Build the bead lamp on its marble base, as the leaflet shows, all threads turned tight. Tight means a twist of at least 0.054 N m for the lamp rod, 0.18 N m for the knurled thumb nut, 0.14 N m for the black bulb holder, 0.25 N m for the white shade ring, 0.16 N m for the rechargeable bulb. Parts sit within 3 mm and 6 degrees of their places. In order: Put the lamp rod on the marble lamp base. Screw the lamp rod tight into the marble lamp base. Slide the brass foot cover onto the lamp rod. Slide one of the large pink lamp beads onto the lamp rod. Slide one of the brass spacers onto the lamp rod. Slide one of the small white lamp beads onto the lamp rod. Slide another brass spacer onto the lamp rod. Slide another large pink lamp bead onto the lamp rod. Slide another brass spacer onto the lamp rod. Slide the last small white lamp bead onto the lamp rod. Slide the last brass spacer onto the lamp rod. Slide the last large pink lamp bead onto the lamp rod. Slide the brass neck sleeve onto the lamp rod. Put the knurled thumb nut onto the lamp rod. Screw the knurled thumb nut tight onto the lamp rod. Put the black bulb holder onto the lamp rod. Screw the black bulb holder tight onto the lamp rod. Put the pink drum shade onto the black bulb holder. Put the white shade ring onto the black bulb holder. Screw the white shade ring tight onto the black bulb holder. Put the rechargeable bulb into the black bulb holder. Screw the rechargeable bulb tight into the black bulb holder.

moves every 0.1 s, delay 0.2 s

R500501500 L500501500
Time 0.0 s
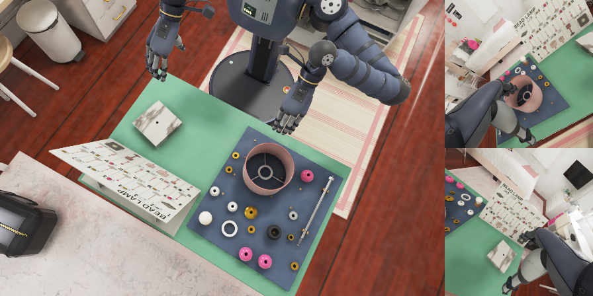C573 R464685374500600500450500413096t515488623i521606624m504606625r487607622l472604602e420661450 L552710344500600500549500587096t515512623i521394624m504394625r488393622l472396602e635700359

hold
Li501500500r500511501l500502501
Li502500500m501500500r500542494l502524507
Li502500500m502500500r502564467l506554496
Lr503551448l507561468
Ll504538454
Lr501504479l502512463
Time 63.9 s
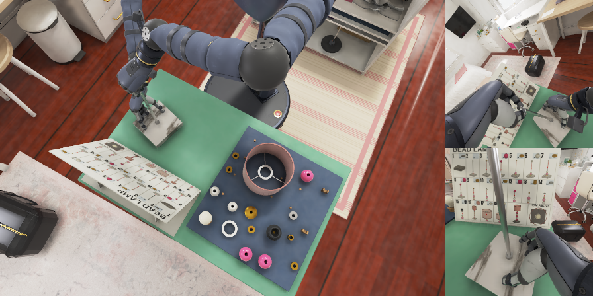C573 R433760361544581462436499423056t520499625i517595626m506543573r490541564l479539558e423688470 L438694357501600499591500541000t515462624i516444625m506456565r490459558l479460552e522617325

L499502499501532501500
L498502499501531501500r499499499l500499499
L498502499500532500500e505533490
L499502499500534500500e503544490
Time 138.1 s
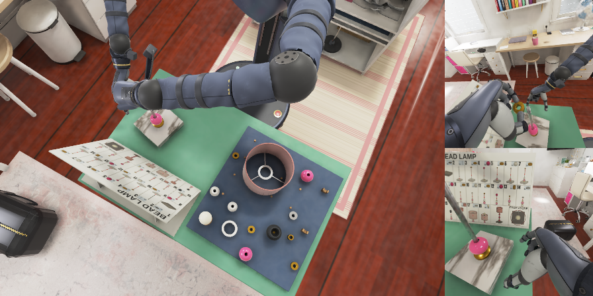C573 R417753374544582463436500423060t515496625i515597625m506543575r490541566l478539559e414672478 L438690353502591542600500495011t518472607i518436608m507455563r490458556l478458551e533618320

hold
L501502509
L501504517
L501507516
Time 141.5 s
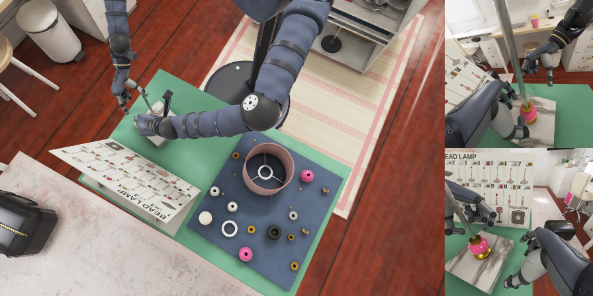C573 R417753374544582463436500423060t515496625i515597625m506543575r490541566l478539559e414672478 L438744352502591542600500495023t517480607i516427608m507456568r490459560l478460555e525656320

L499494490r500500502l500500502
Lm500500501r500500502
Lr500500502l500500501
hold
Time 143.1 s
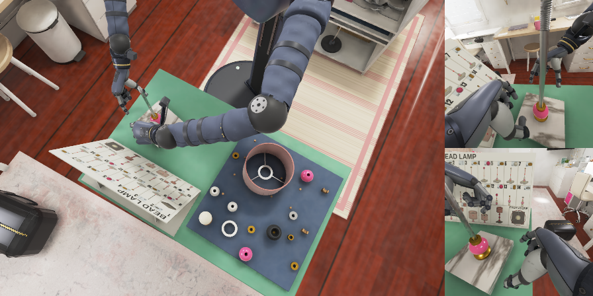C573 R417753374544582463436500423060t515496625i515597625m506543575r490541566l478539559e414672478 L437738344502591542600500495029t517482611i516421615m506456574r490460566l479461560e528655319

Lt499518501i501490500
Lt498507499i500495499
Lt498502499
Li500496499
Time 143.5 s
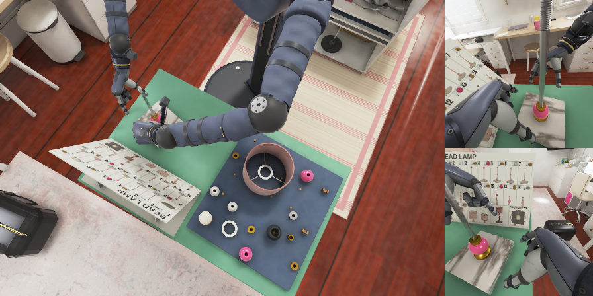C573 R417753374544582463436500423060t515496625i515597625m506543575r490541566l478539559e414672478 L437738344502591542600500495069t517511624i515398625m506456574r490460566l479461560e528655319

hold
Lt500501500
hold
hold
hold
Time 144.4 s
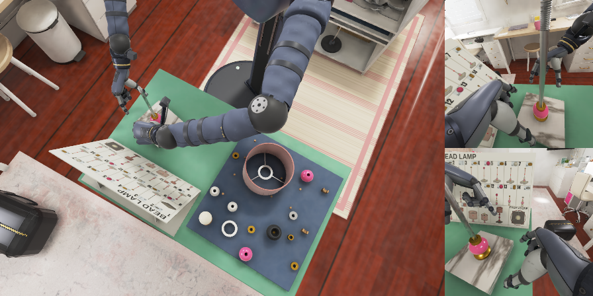C573 R417753374544582463436500423060t515496625i515597625m506543575r490541566l478539559e414672478 L439738343502591542600500496069t515511623i515398625m506456574r490460566l479461560e529654318

L545508463502488500500t500487500i500508499
L546508461502488501500t500487500i500509499
L547508461502488501500t500495500i500510500
L547508461502488500500t500496500i500505500
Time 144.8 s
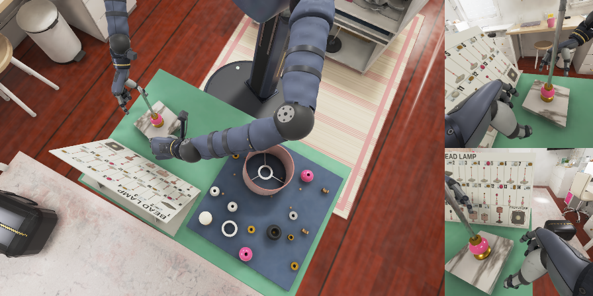C573 R417753374544582463436500423060t515496625i515597625m506543575r490541566l478539559e414672478 L456741328494590544599500513042t515492624i515413626m506456574r490460566l479461560e551655313

L547508460502487500500t500497500i500504500
L547508460502488500500
L548508461502488500500t500499500i500503500
L546508461502488501500t500495499i500508499m500500499r500500498l500500498
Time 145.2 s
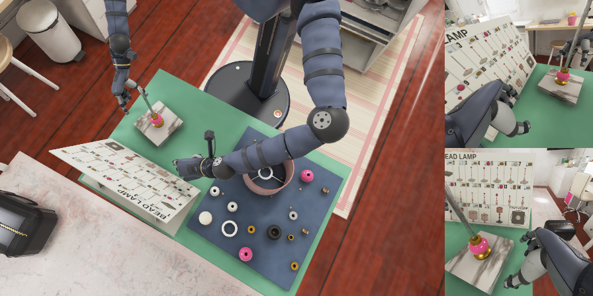C573 R417753374544582463436500423060t515496625i515597625m506543575r490541566l478539559e414672478 L474743313486588545596501529033t515486624i515421625m506456574r490460566l479461560e565656313

L542509465502489501500t500499500i500502500m499500500r499500500l501500500
L536510470501490500500i500498500m500500501r500500501
L522514482501494500500m500500501r500500501l500500501
L509518492
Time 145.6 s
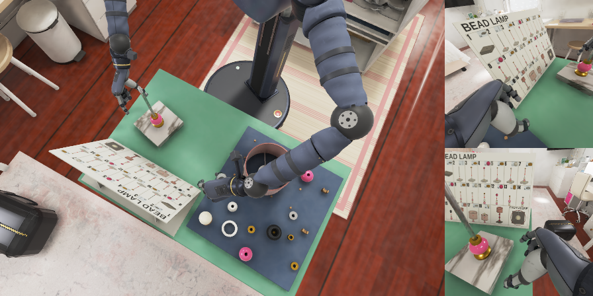C573 R417753374544582463436500423060t515496625i515597625m506543575r490541566l478539559e414672478 L493746296477587544589500545026t515483624i515427625m506456573r490460565l479461559e580658316

L501514499
L500506500
hold
hold
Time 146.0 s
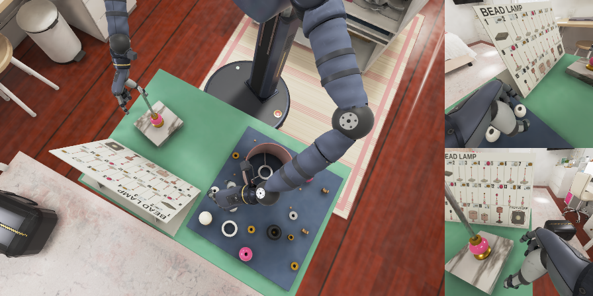C573 R417753374544582463436500423060t515496625i515597625m506543575r490541566l478539559e414672478 L499752291475586544587500550030t515484624i515423625m506456574r490460566l478461560e581661317

L500501500
hold
hold
hold
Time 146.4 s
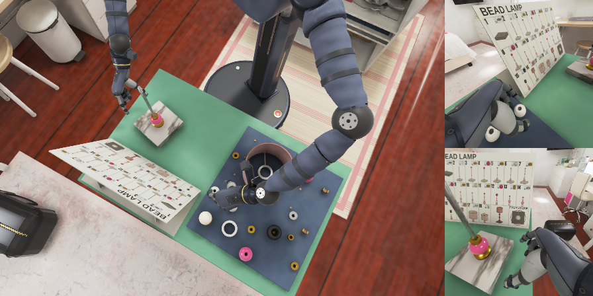C573 R417753374544582463436500423060t515496625i515597625m506543575r490541566l478539559e414672478 L499752291475586544587500550030t515484624i515423625m506456574r490460566l478461560e581661317

L500501500
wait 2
L495508496
L492516493
L492520495
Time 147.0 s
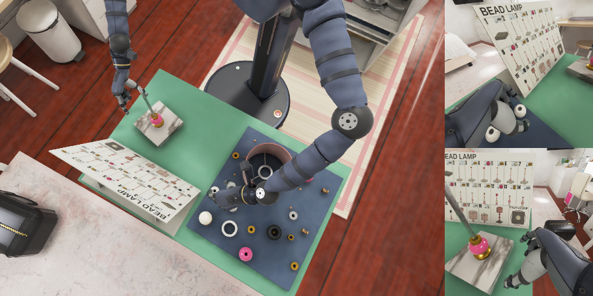C573 R417753374544582463436500423060t515496625i515597625m506543575r490541566l478539559e414672478 L499752291475586544587500550030t515484624i515423625m506456574r490460566l478461560e580661317

L495520496
L498518498
L500516500
L500511500
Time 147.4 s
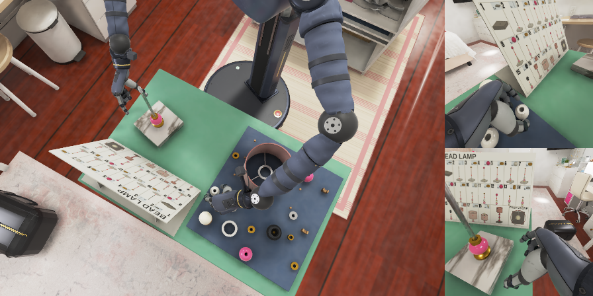C573 R417753374544582463436500423060t515496625i515597625m506543575r490541566l478539559e414672478 L496761289475586544587500550030t515484624i515423625m506456574r490460566l478461560e573669318

hold
hold
hold
L501501500500499500500t500494500i500504500
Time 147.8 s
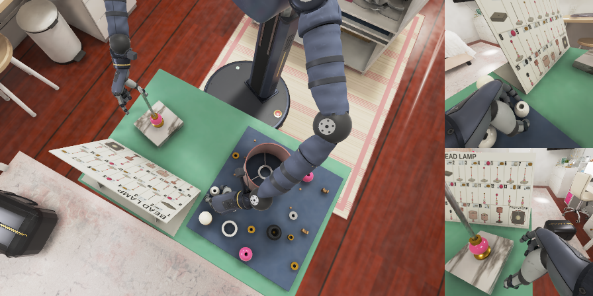C573 R417753374544582463436500423060t515496625i515597625m506543575r490541566l478539559e414672478 L496763289475586544587500550030t515484624i515423625m506456574r490460566l478461560e572671318

L502501500
Li500504500
Lt500496500i500504500
Lt500496500i500504500
Lt500496500i500504500
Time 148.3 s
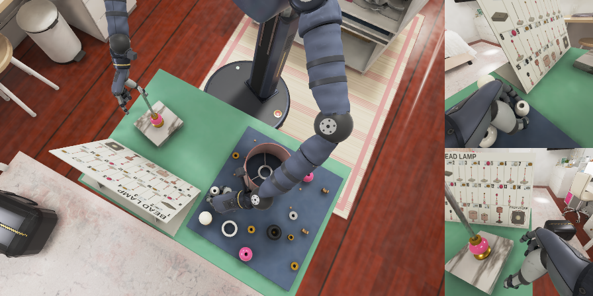C573 R417753374544582463436500423060t515496625i515597625m506543575r490541566l478539559e414672478 L496763289475586543586500551022t515479624i515427625m506456574r490460566l478461560e573671318

Lt500499500i500501500
L500499501t500496499i500504499m500500499
L500490501t501491498i501509498m500500497r500500497l501500497
L499479502t501487497i501512497
L491471510499499500500t501488497m500500497r500500497
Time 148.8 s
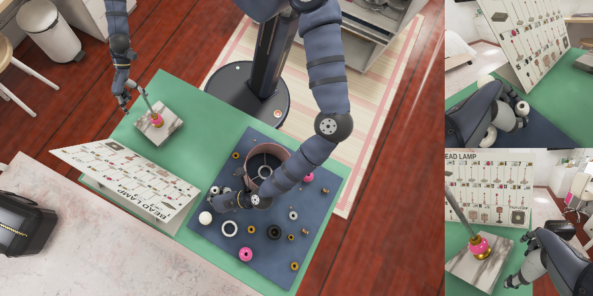C573 R417753374544582463436500423060t515496625i515597625m506543575r490541566l478539559e414672478 L496763289475586543586500551019t515477625i515429625m506456574r490460566l478461560e573670318

L482469522500498500500t501488497i501512497m500500497r500500497l501500497
L473472533500497500500m500500497r500500497
L467476540500496500500i502512498m500500497r500500497
L464475543500496500500m500500497r500500497l500500498
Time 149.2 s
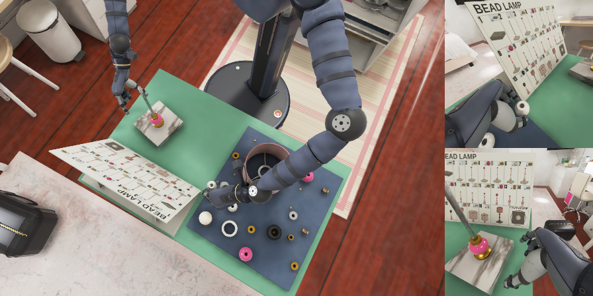C573 R417753374544582463436500423060t515496625i515597625m506543575r490541566l478539559e414672478 L492752293474587543585500552017t515475624i515430625m506456570r490460562l479461556e577661316

L464472543501496500500
L466468540501495501500m500500497r500499497l500499498
L470465536500495500500e467454497
L476465529500496499500e480464500
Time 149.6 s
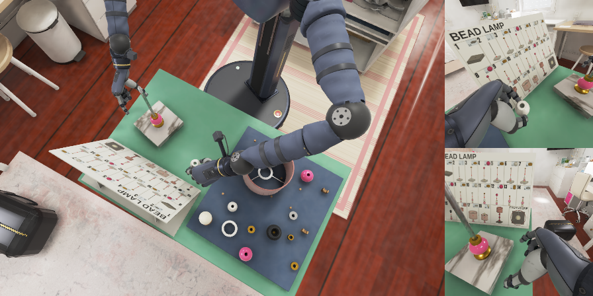C573 R417753374544582463436500423060t515496625i515597625m506543575r490541566l478539559e414672478 L477740311471586541582500557017t515475624i516430625m506456567r490460559l479461554e571648313

L481467526500496499500m500499498r499499499l500499499e487472502
L483467524500497500500e490474503
L481460524500496500500e489471505
L477453526500496500500r500499499l500499499e489470506
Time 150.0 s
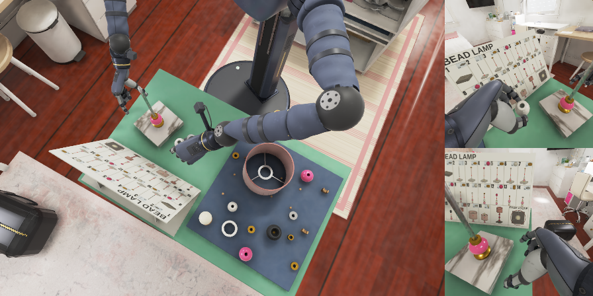C573 R417753375544582463436500423060t515496625i515597625m506543575r490541566l478539559e414671478 L466725325468587539578500563017t515475624i516430625m506456564r490459557l479460552e561633313

L477451528500496500500e493477505
L478451528501495500500e495485504
L479451528501495500500e493491503
L479454526500496499500e489494502
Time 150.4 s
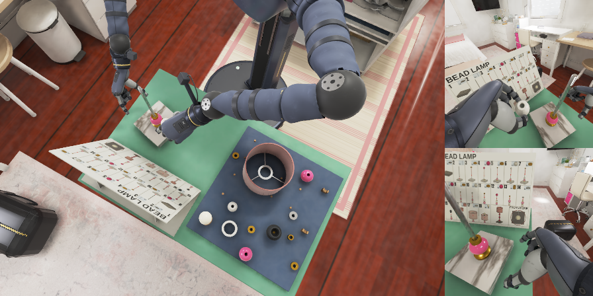C573 R417753374544582463436500423060t515496625i515597625m506543575r490541566l478539559e414671478 L457705335466587536574501567017t515475624i516430625m506455563r490458556l478458551e557623314

L480463524500497500500e484490504
L482476522501498500500
L483492518
L486503513
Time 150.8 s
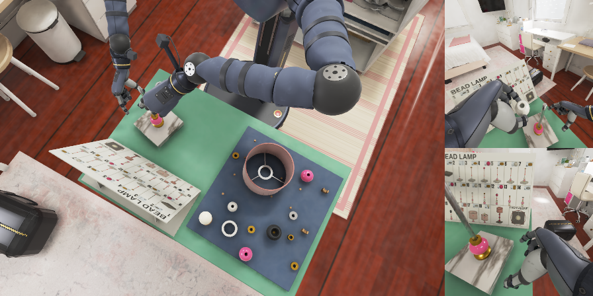C573 R417753374544582463436500423060t515496625i515597625m506543575r490541566l478539559e414671478 L449686346464587535570500572017t515475624i516430625m506455563r490458556l478458551e552619316

L493506506
hold
hold
hold
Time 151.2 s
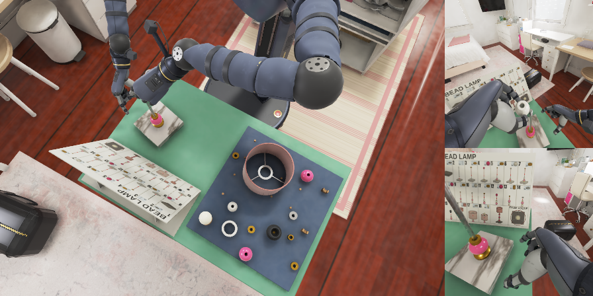C573 R417753374544582463436500423060t515496625i515597625m506543575r490541566l478539559e414672478 L443685352464587535569499572017t515475624i516430625m506455563r490458556l478458551e545618317

hold
L500502500499499500500
hold
L500501500500500500500
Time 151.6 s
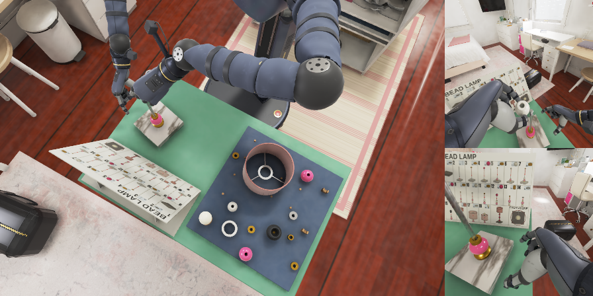C573 R417753374544582463436500423060t515496625i515597625m506543575r490541566l478539559e414672478 L443685352464586535569500572017t515475624i516430625m506455563r490458556l478458551e545618317

hold
hold
L494502508
L489503515
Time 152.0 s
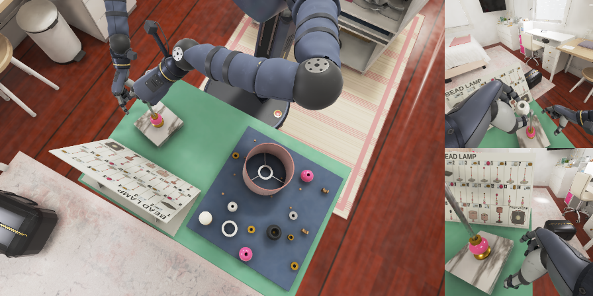C573 R417753374544582463436500423060t515496625i515597625m506543575r490541566l478539559e414672478 L443685352464587534569500573017t515475624i516430625m506455563r490458556l478458551e545618317

L490507513
L495510507e490501502
L499513502e495502500
L501516501
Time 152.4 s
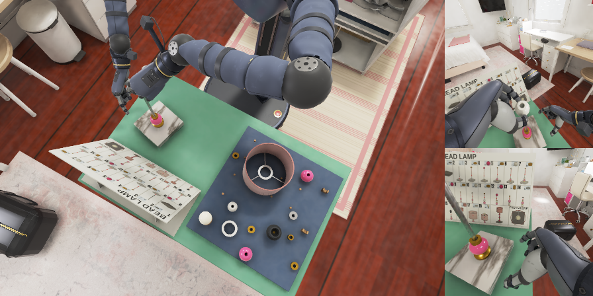C573 R417753374544582463436500423060t515496625i515597625m506543575r490541566l478539559e414672478 L440686356464587534569500573017t515475624i516430625m506455563r490458556l478458551e539619318

L501525500
L500536500
L499546500e490528497
L500552500e488532499
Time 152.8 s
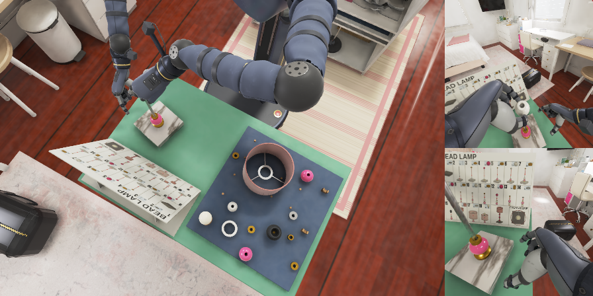C573 R417753374544582463436500423060t515496625i515597625m506543575r490541566l478539559e414671478 L440695357464587534569500573017t515475624i516430625m506455563r490458556l478458551e536626317

L501555500e490535499
L501555500e491539500
L500554500e493538502
L500551500e493535504
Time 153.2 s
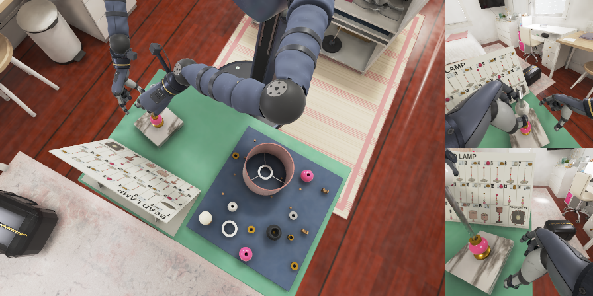C573 R417753374544582463436500423060t515496625i515597625m506543575r490541566l478539559e414671478 L440717357464587534569500573017t515475624i516430625m506455563r490458556l478458551e531642317

L500541500
L501530501
L501521500
L500513500
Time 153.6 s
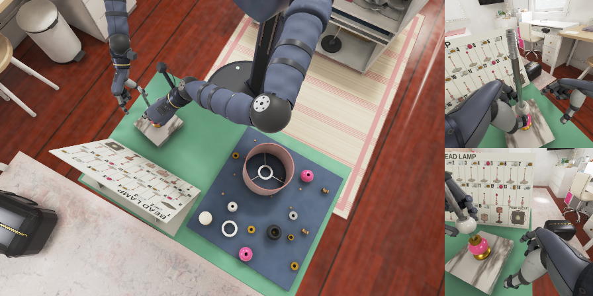C573 R417753374544582463436500423060t515496625i515597625m506543575r490541566l478539559e414671478 L439735357464587534569500573017t515475624i516430625m506455563r490458556l478458551e529653318

L500507500
hold
hold
Lt501492499i501510498r500499500
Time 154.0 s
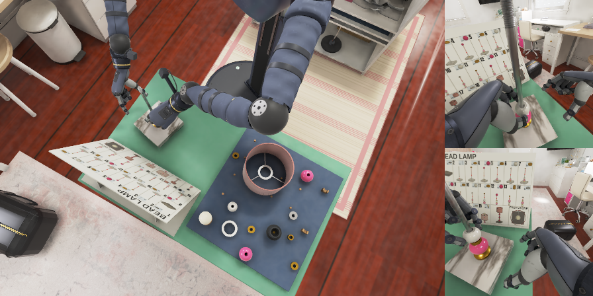C573 R417753374544582463436500423060t515496625i515597625m506543575r490541566l478539559e414671478 L440741357464587534569500573017t515475624i516430625m506455563r490458556l478458551e529658319

Lt500497500i500503500
L500501500500499500500t500501500i500499500r500501500
Lt500502500i500498500r500501500
L500501501t500503500i500497500
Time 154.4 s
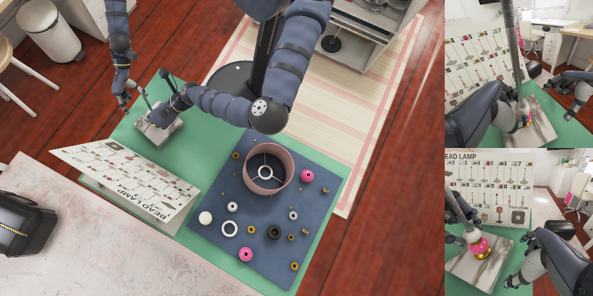C573 R417753374544582463436500423060t515496625i515597625m506543575r490541566l478539559e414671478 L440741357464587534569500573018t515476624i516430625m506455563r490457556l478458551e529658319

L501499500t500504500i500496500
L506494495t500506500i500494500m500501505r500500503l500502504e506490496
L512488488t500506500m500502507r500501503l500501503e515484492
L518483483m500502508r500501507l501502506e522480490
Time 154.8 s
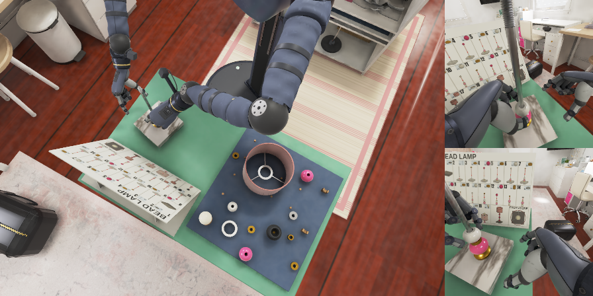C573 R417753374544582463436500423060t515496625i515597625m506543575r490541566l478539559e414671478 L440740356463587534568500573024t515479624i515425626m506455563r490458556l478458551e530657318

L521480481m500500506
L518482483m500499504l500500503
L514487488r500500502l500500502
L507494494r500500502l500500502
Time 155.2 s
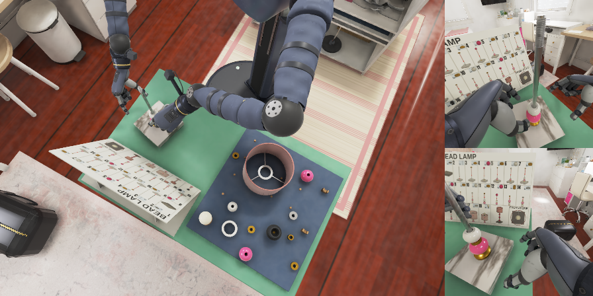C573 R417753374544582463436500423060t515496625i515597625m506543575r490541566l478539559e414672478 L446734350463587534568500574030t515484624i515422626m506457572r490459562l479461557e538651315

L502499498m500500501r500500502
hold
hold
hold
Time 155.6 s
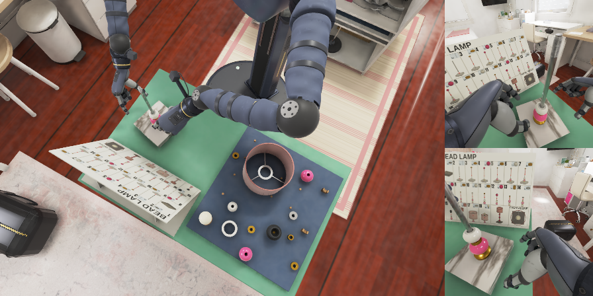C573 R417753374544582463436500423060t515496625i515597625m506543575r490541566l478539559e414671478 L450730347463587534568500573031t515485624i515422626m506456574r490459565l478461559e543648314

Lt500503501i499496501
Lt500511501i499487501
Lt500520500i500479499
Lt500523498i500478497
Lt501517497i501486497
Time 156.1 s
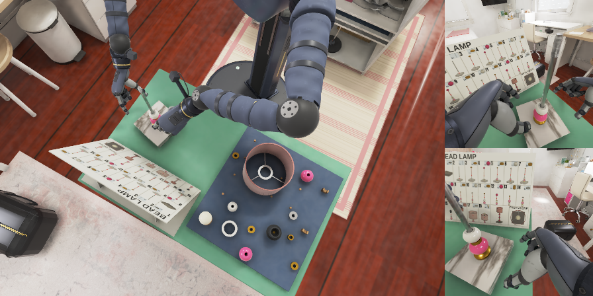C573 R417753374544582463436500423060t515496625i515597625m506543575r490541566l478539559e414672478 L450730347463587534568500573047t515495625i514409626m506456574r490459566l478461559e543648314

Lt500509498
hold
Li500499500
hold
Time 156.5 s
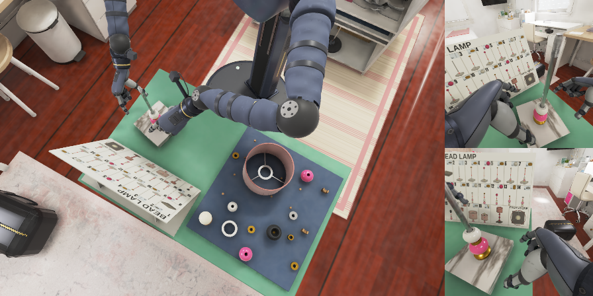C573 R417753374544582463436500423060t515496625i515597625m506543575r490541566l478539559e414672478 L450730347463587534568500573071t515512623i515395624m506456574r490459566l478461559e543648314

hold
hold
L507503496500507500500t500491501i500504501
L515506493500516500500t501484501i500512502
L523510488500525500500t500485498i500513501
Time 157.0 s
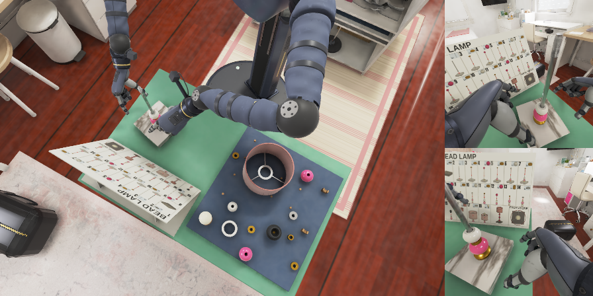C573 R417753374544582463436500423060t515496625i515597625m506543575r490541566l478539559e414672478 L450730347463587534568500573072t515512623i515394624m506456574r490459566l478461559e543648314

L529512486500532500500t500488493i500514495
L533512484500537501500t500488485i499512489
L534512484500539501500t501490485i501513483
L535513484500539500500t501489489i501510487e498495500
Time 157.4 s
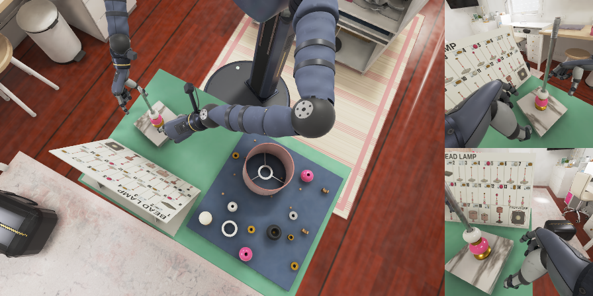C573 R417753374544582463436500423060t515496625i515597625m506543575r490541566l478539559e414671478 L461734342480587545592500540043t515493620i515412623m506456574r490459566l478461559e553642312

L535514485500539499500t500495495i501508493e500510499
Re500499501 L536515485500539498500i500503498e501521500
L536515486500540499500t500499500e498528501
L536514486500540499500t500496499i500503499m500500499r500500499l500500499e497527503
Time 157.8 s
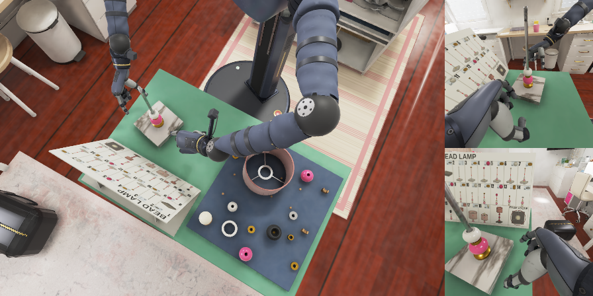C573 R417753374544582463436500423060t515496625i515597625m506543575r490541566l478539559e414672478 L477739336507587549599501484025t516481606i516426608m506456574r490459566l478461559e553646312

L536515487500539499500t501500500i500501500m499500500r500500501l501500500e487524503
L535514487500539499500t500498500i500504500m500500499r500500499l500500499
L535514488500540500500t500501500i500501500m500500501r500500501l500500501
L535513488500540500500t500497499i500503499m500500499r500500499l500500499e482511504
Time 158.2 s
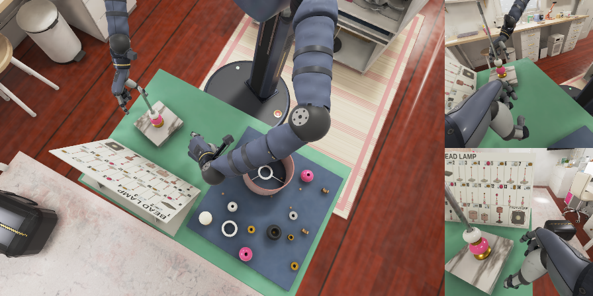C573 R417753374544582463436500423060t515496625i515597625m506543575r490541566l478539559e414672478 L492744330531587539578500438022t516479606i517428607m506456574r490459565l479461559e551654313

L535514489500539499500t501500500i500498500m500500501r500500501l500500501e486510504
L533514490500536499500
L528514492500531500500t500501501
L517517496500520500500e497510503
